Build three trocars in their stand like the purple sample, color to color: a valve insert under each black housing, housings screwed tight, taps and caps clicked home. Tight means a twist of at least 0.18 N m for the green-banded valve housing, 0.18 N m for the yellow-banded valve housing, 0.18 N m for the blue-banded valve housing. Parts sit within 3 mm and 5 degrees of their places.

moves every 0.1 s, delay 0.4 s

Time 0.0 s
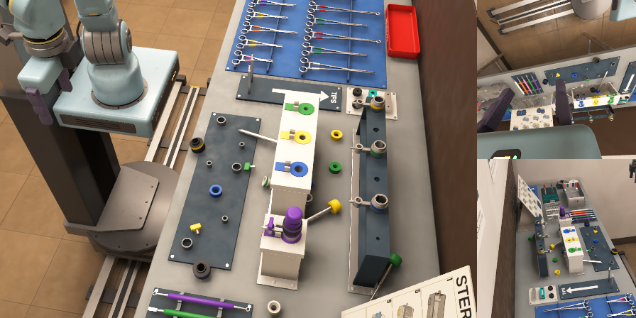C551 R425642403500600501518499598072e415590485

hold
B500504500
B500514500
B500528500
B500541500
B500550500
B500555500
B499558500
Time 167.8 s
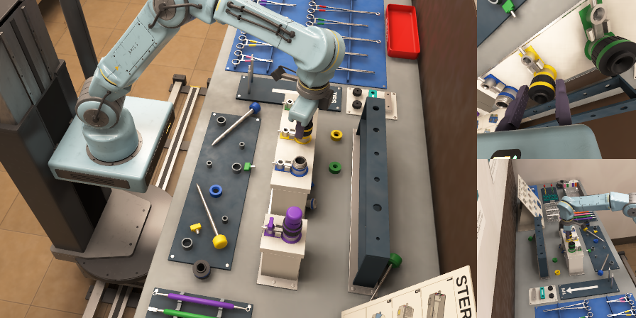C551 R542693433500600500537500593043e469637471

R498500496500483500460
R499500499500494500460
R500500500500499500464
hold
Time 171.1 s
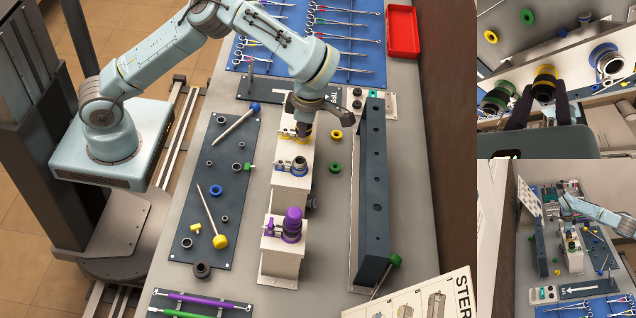C551 R539693424499600501469500405034e488655486

R499501502499516500500
R499501502500511500500
hold
R500501500500503500500
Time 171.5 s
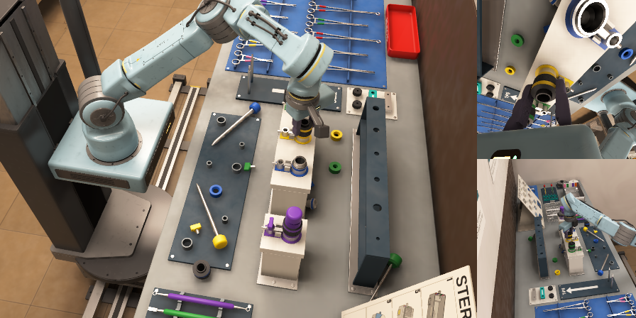C551 R536693426500600500414500449034e492662491

hold
hold
R500501500500501500510
hold
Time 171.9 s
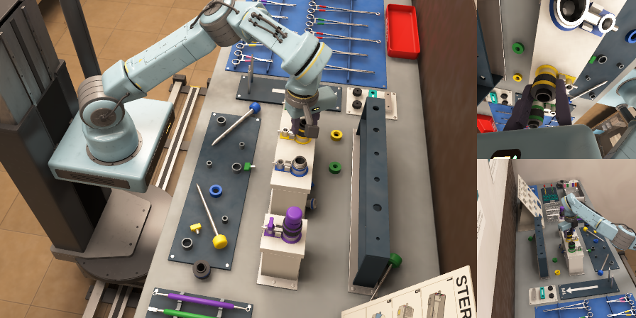C551 R536693426500600500407500464034e494665493

hold
hold
R499500500
R497500499
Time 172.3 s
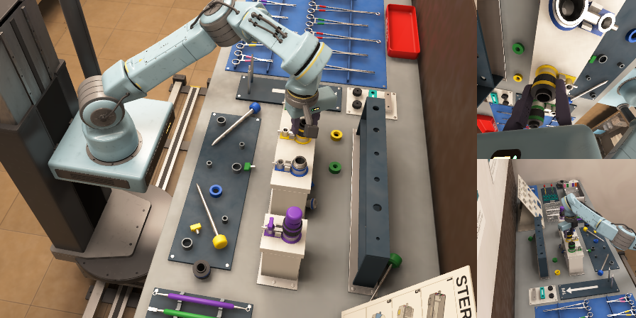C551 R536693426500600500406500465038e494665493

R497500499
hold
hold
R498491502
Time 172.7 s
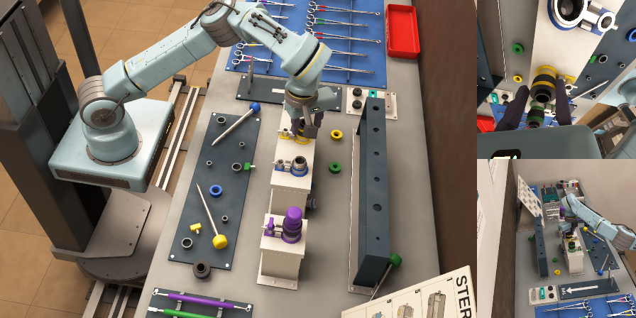C551 R536693426500600499406500465045e494665493

R496482504500498500500
R494477506500489500500
R495476508500479500500
R498475512499471500500
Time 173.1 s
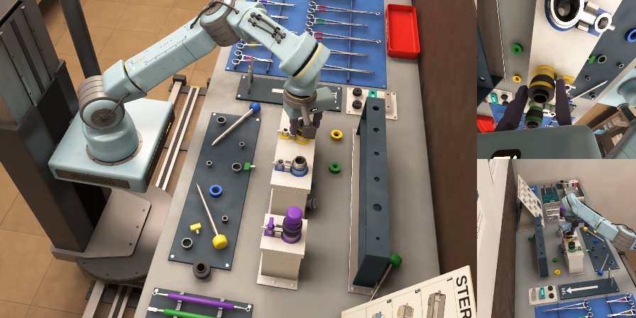C551 R535693426500600499406500465045e494665493

R504475516498464499500
R511480520498460499500
R516484522498457499500
R519488522498457500500
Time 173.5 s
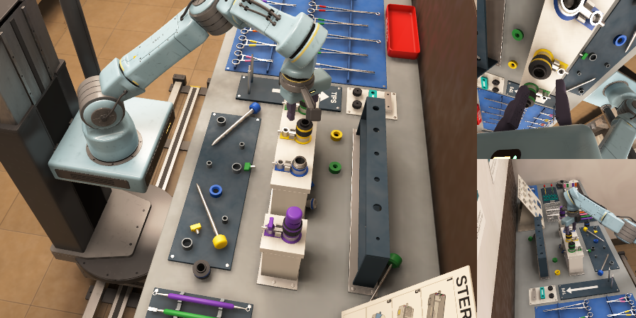C551 R533683429500600499416500445045e488657493

R520491521498457500500
R520494519498457499500
R520495519498456499500
R520497518497456500500
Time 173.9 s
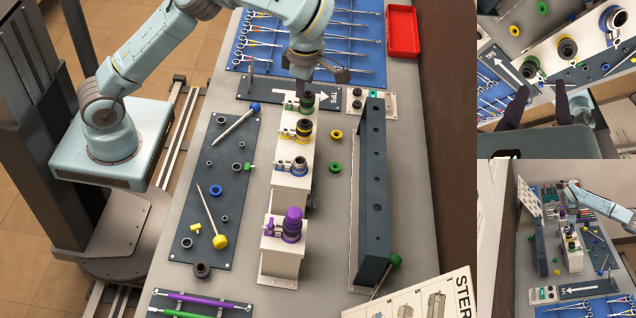C551 R538674439503600497464498407045e479647493

R520500518497457500500
R519504517497457500500
R518508515497457500500
R517514514496457500500
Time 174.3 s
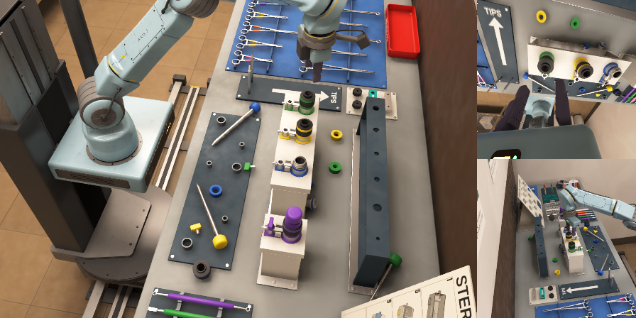C551 R547671447505600497530495405045e476644489

R516518513496456500500e504505502
R514520511496457500500e504504502
R513522508496456501500e502503500
R510524506496457501500e502501499
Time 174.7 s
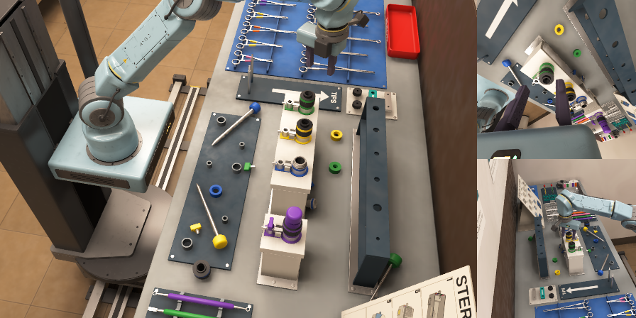C551 R555674454507600497583492444045e478645486

R509526505496457501500
R509527505496457500500
R508528504496457500500
R507530503495458501500
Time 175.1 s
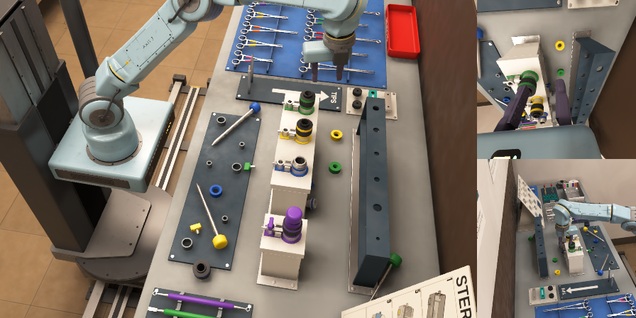C551 R561683459509600497599491508045e479646487

R507534502495459501500
R507541502496463501500
R506544501497471500500
R505539501498483500500
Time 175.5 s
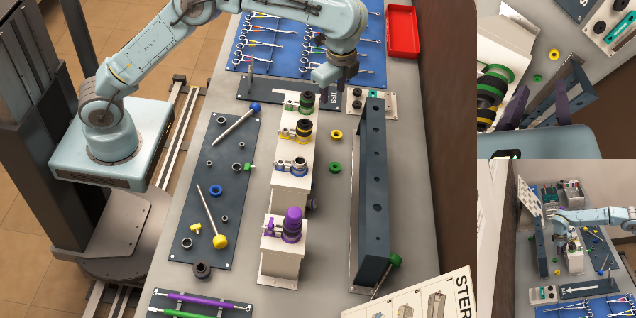C551 R565696461511599498574494567045e480646485

R504530499
R502518499
R501508500
R500503501
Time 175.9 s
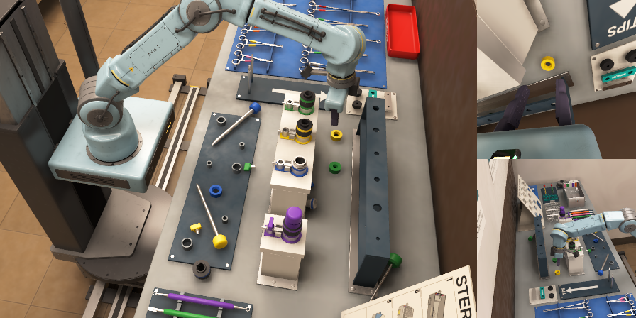C551 R567714462511599498532498595045e483649483

hold
hold
hold
R501506499
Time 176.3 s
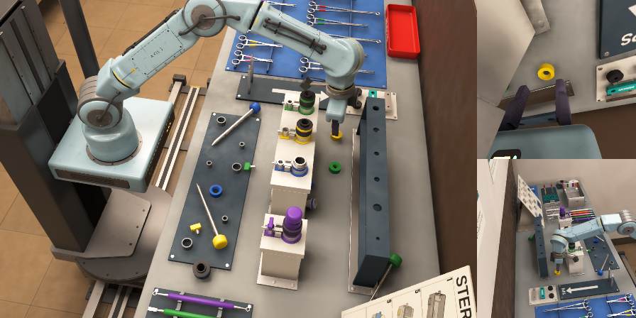C551 R568721461511599498530499595045e485651483

R501512499
R502515500500500501500
R502514500
R501513500499501501500
R500511500
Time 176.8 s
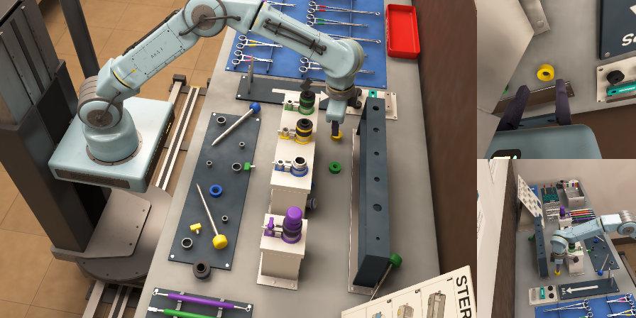C551 R568722461511599498530499595045e485652483

R501506500500500500500
hold
hold
hold
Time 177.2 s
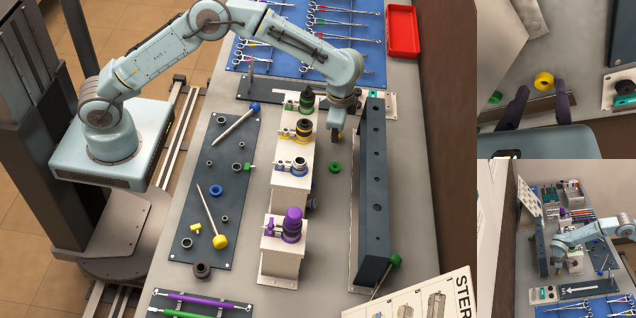C551 R569728461510599497531500595045e487654483

R499502498
R499503497500500500460
R500503497500500500460
R500501499500500500460
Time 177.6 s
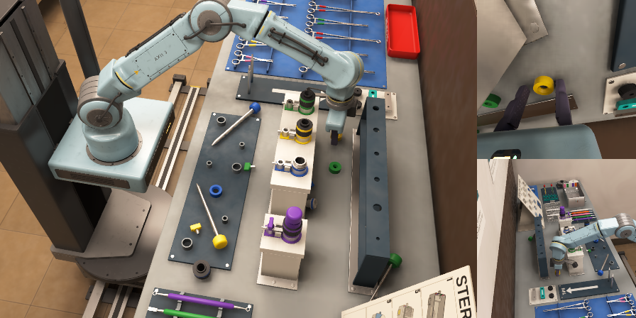C551 R569730461510599497531500595045e488655483

hold
hold
hold
R500500500500500500465
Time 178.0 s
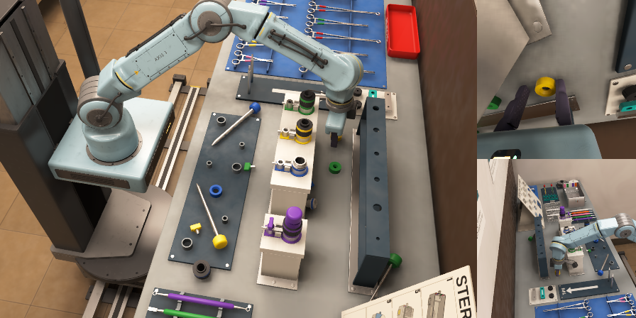C551 R569731460510599497531500595045e488655483

hold
hold
hold
hold
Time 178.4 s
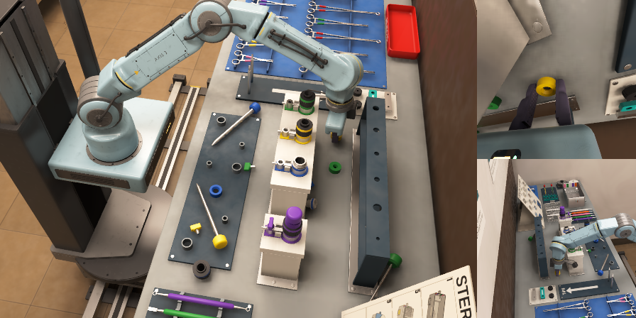C551 R569731460510599497531500595029e488655483

hold
R499496500
R499490500499501500500e498498505
R498479499498502500500
R496469497497503501500
R492459492496505501500
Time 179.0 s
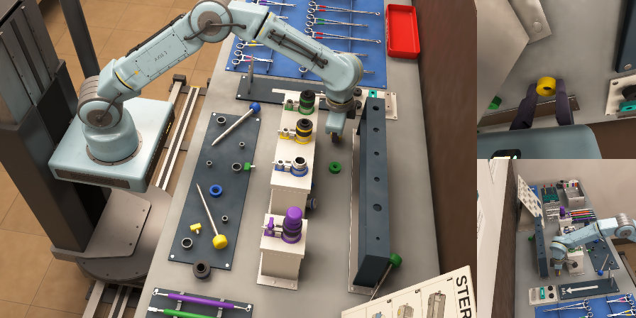C551 R569731460510599497531500595028e488655483

R489453489496507501500
R485453485497507501500
R482454480498507501500
R478457476500508500500
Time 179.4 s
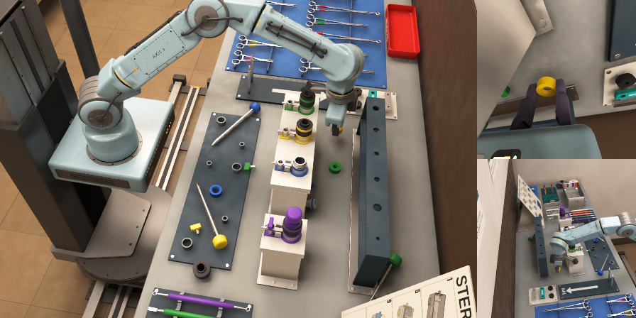C551 R568722459509599494533502594028e486653484

R476458474502508499500
R474464472504506499500
R473470471505505499500
R474478472504504499500
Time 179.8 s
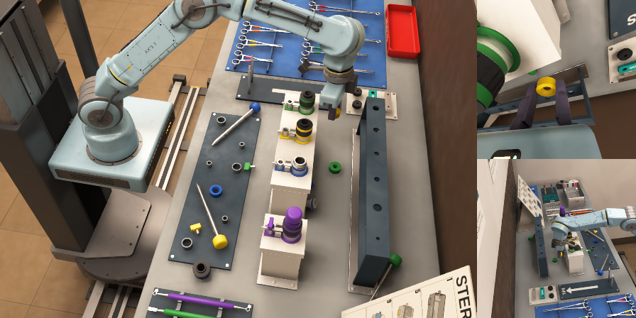C551 R562702453507599488543507590028e480646483

R478486476502503499500
R483495482
R487501486
R493504493
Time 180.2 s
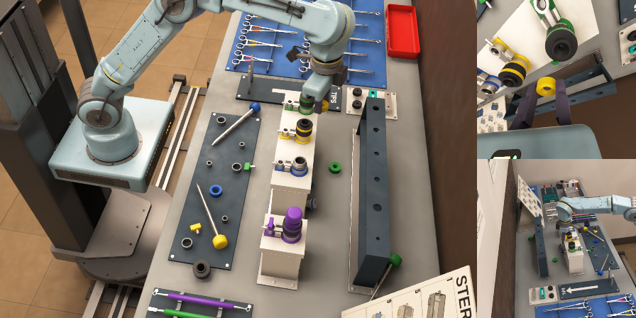C551 R551685440508599493552502585028e471638476

R498505497
hold
R500502500
hold
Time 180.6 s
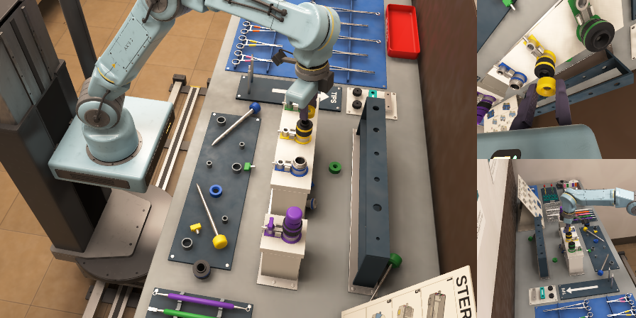C551 R543682432509599494554500584028e465634473

hold
hold
R500500500501500500500
R500502500
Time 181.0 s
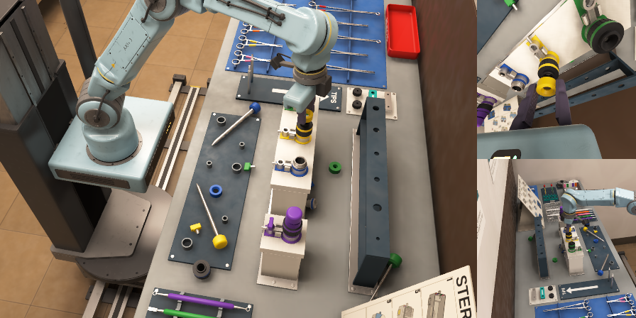C551 R542683431509599494554500584028e465634473

R500504500
R500505501
R500505501
R500506500
R500506500
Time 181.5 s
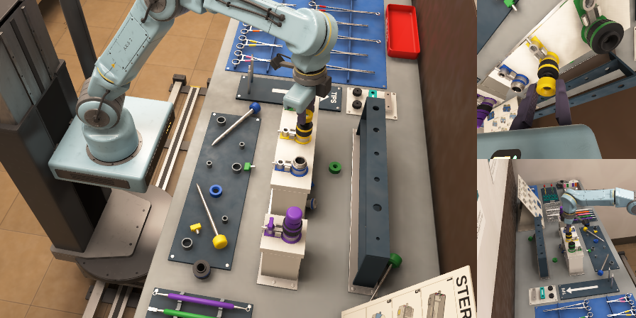C551 R542683431509599495554499584028e465634472

R500506500
R500505500
R500506500
R500506500
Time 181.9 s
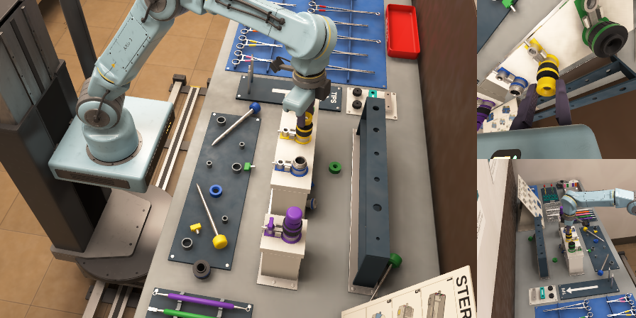C551 R542686431509599495554499584028e465634473

R500508500e503502504
R500510500
R500512501
R500513500
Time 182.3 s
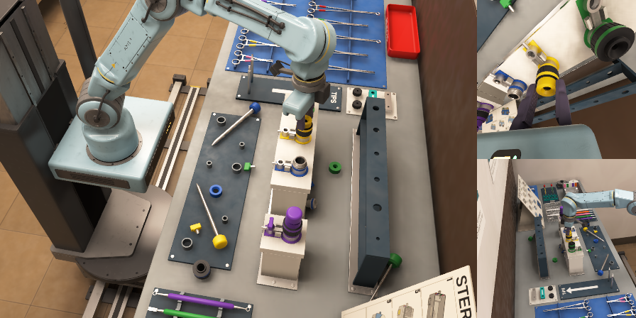C551 R542688431509599495554500584028e465634473

R501500500500500500500
R500500500501500501500
hold
hold
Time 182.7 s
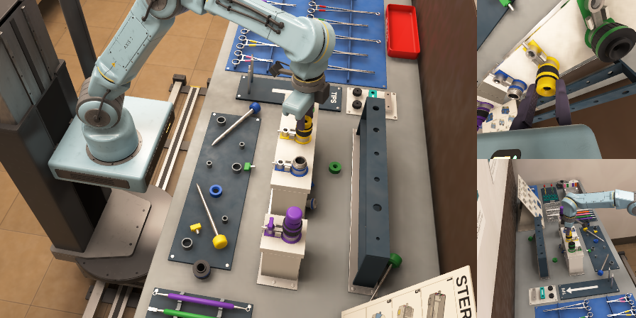C551 R542688431510599494554500584028e465634474

hold
hold
R500501500501500501510
hold
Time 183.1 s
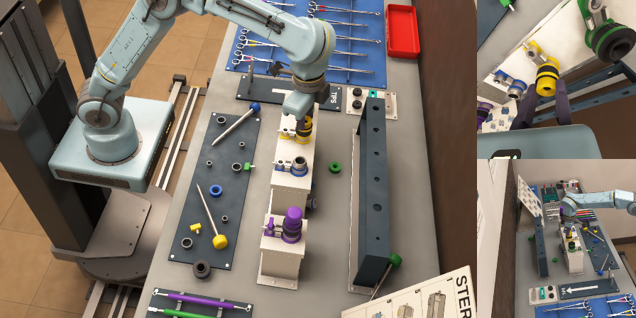C551 R542688431509599494554500584028e465634474

hold
R500500501500501500500
hold
R501500502
R502500502
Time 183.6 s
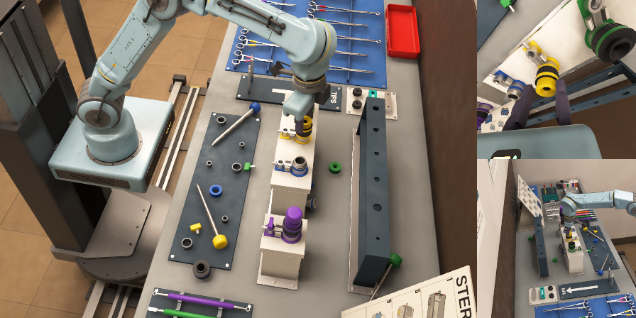C551 R542688431508600495554500584038e466635474

hold
hold
hold
R500498500
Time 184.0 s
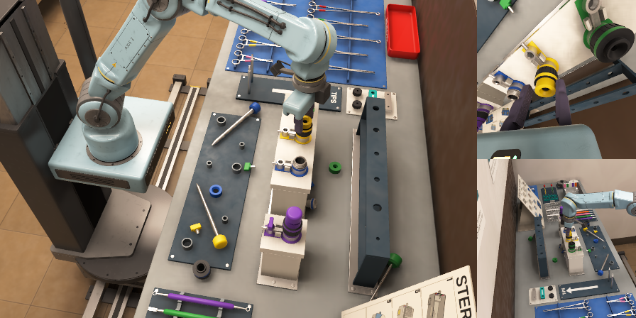C551 R542688432508600495555500584038e466635474

R500494500e500493500
R500488500e500486500
R500482500e500481500
R500477500e499479500
R499473500e499479500
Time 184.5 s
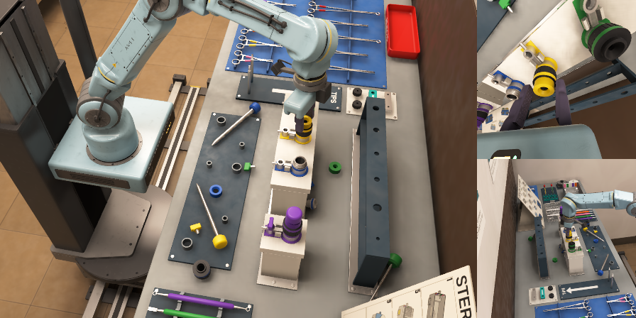C551 R543688432508600495555500584038e466635474

R500476500e499480500
R500480500e500480500
R500481500e500480500
R500481500e500480500
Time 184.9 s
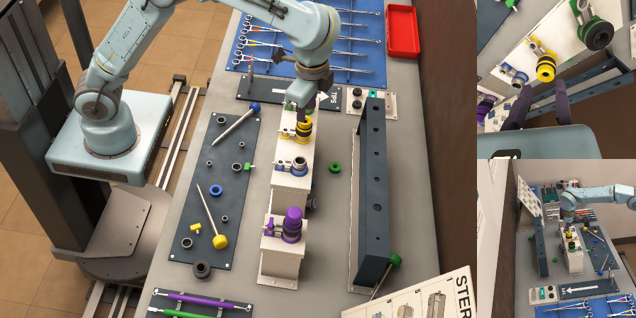C551 R543679432508600495555500584038e466627474

R500481500e500480500
R500480500e500480500
R500480500e500481500
R500481500e500481500
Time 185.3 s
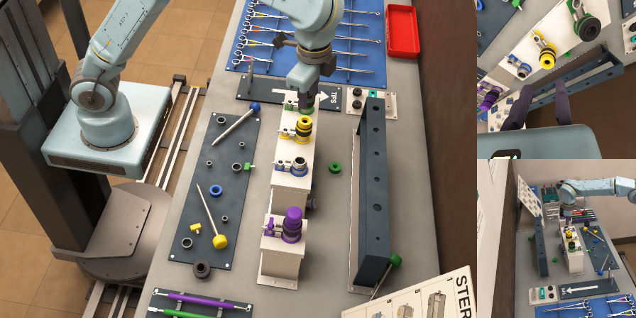C551 R543669432508600495555500584038e466618474

R500482500e500480500
R500481500e500480500
R500480500e500480500
R500480500e500480500
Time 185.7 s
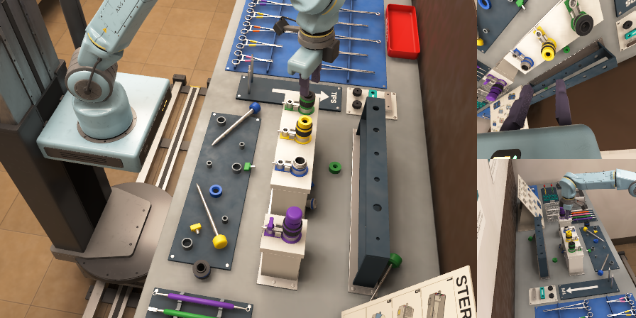C551 R543660432508600495555500584038e466610474

R500484500e501480501
R500491500e501484501
hold
hold
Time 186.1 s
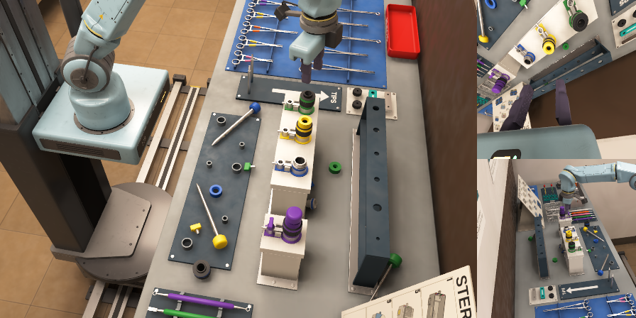C551 R543652432508600495555500584038e466601474

hold
hold
hold
B500498500
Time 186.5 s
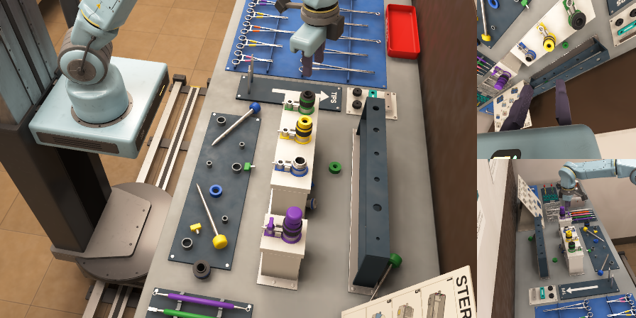C551 R542649432508600495555500584038e466594474

R500499500 B500491500
B501478500
B501465501
B500454501
B501446501
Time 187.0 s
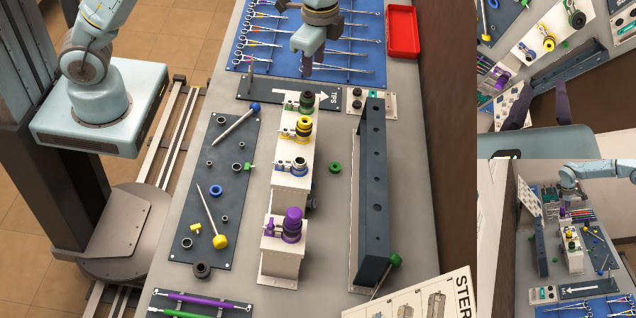C551 R542648432508600495555500584038e466595474

B501443501
B501442501
B501445501
B500452501
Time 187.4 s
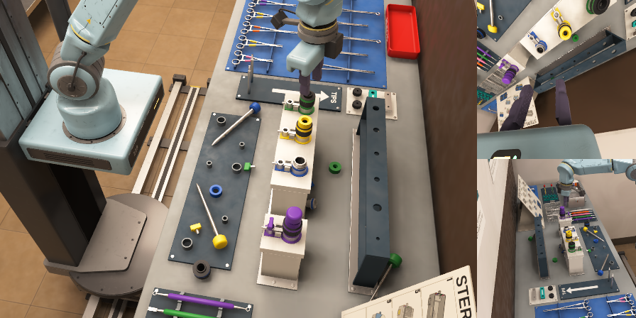C551 R539648416508600495554500584038e463595460

B501461501
B501473500
B500487500
hold
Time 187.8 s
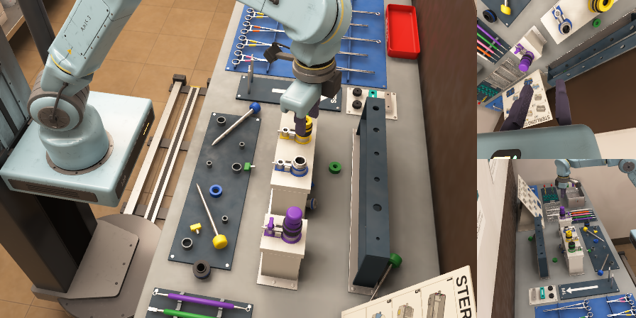C551 R536648391508600495554500584038e459595436

hold
hold
R500500499
hold
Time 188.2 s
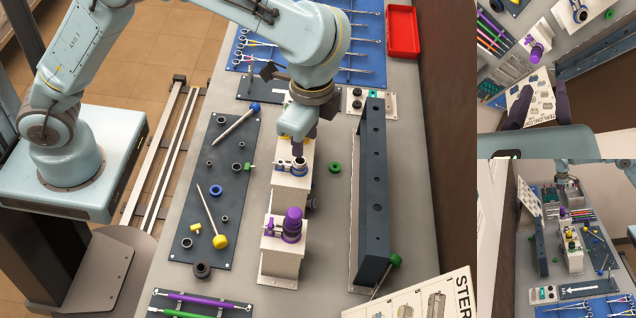C551 R534648381508600495554500584038e457595423

hold
hold
R500495501500497501500
R501490502499492503500
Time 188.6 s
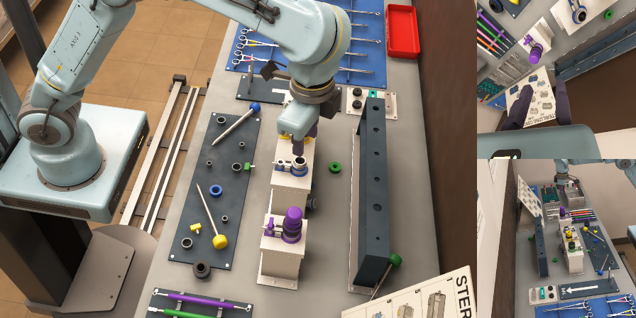C551 R534648382508600495554500584038e457595423

R503488509499486507500
R507488517499479510500
R511494525500471513500
R513502529501466515500
R513510529503463516500
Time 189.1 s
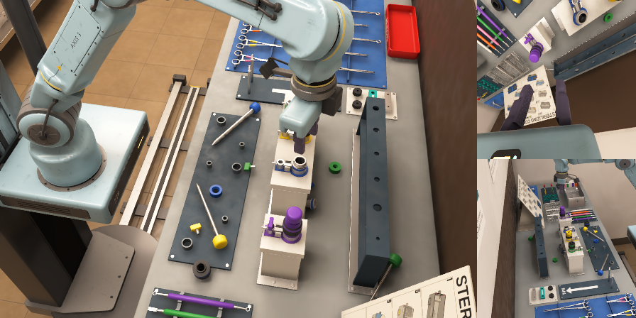C551 R534646382506600495549501587038e458595423

R512515528505460516500
R511519525506459516500
R510522523508459515500
R509525520509459514500
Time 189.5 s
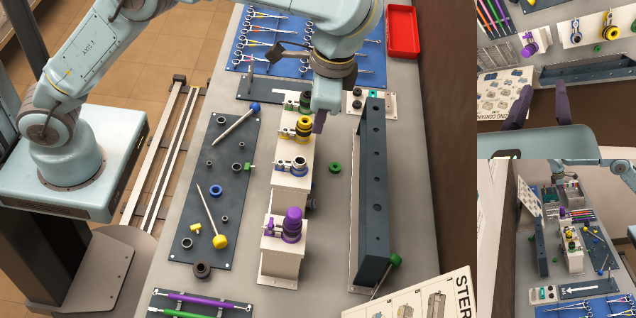C551 R538644392490599494509507599038e466602422

R508526518510459513500
R507527517511459512500
R507529515511459512505
R507532514511458511500
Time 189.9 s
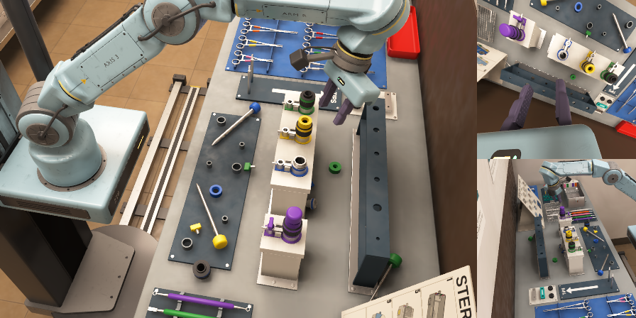C551 R543652404471595491450493586038e478613423

R508534513510458509500
R508536511509459508500
R507538510509459508500
R507542508508460508500
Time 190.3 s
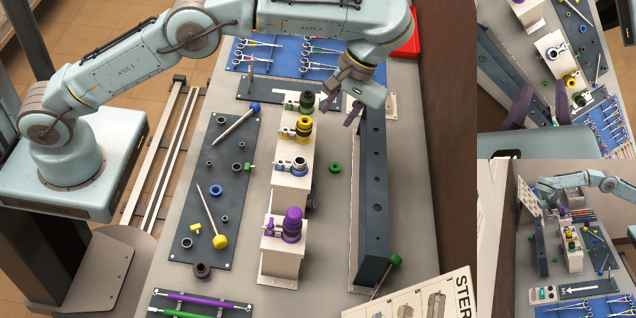C551 R546664411461591484413469538042e484622426

R506545506506462507500
R505549505504470506500
R503548504502482505500
R499544504502498504500
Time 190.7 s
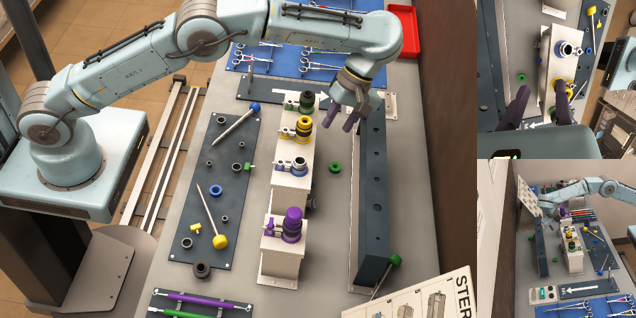C551 R549680416463588472414456475043e487626429

R496539507502512502500
R499533510504524497500
R505527513506530491500
R508519511505526488500
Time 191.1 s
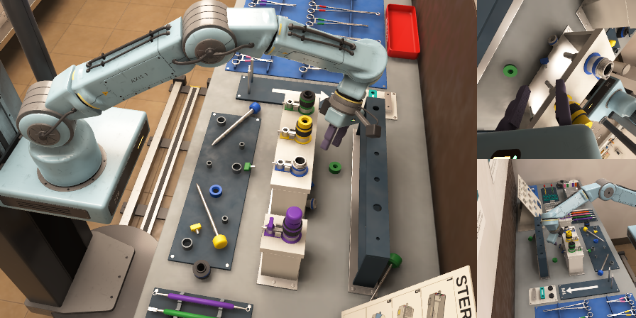C551 R551701418468587463439451438043e489631430

R507513508504519489500
R504507505503510492500
R502504502501505496500
R501501502501502498500
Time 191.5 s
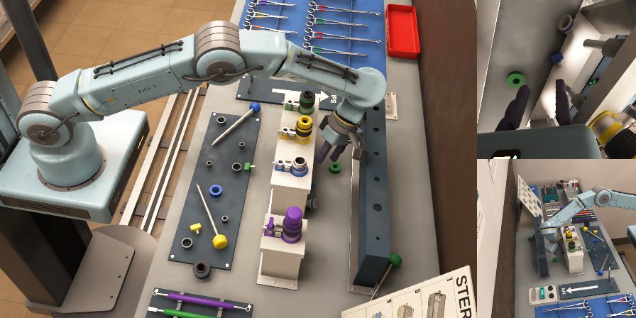C551 R551716423463590479421457457043e494640427

hold
hold
hold
hold
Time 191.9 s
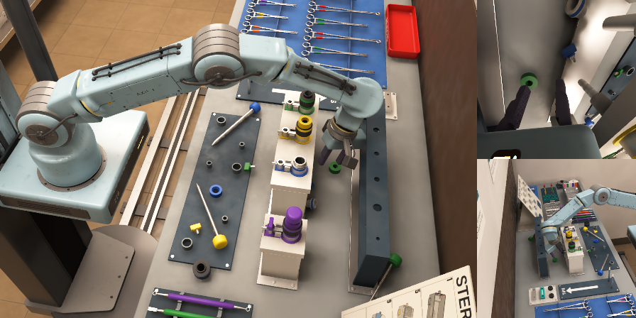C551 R553720425470595489409468472043e493638425

R502504501501504496500
R505508503502509492500
R506510504502511490500
R506511505502512489500
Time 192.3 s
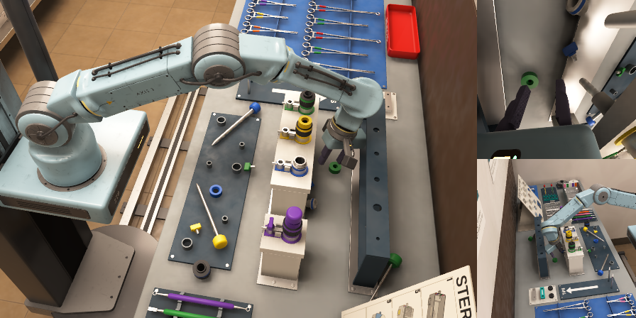C551 R553720425471595490409470472043e493638424

R505511505502512489500
R505509504502510490500
R505509503502510491500
R505509503502509492500e498496503
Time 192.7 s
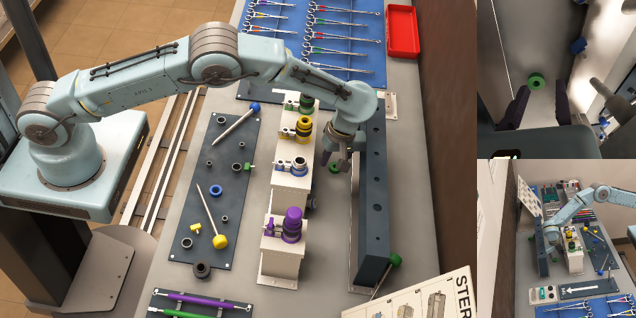C551 R555724427482598495403481484043e492636423

R503505501501505496500e499498504
R501501501500502499500e500499502
Re499499500
hold
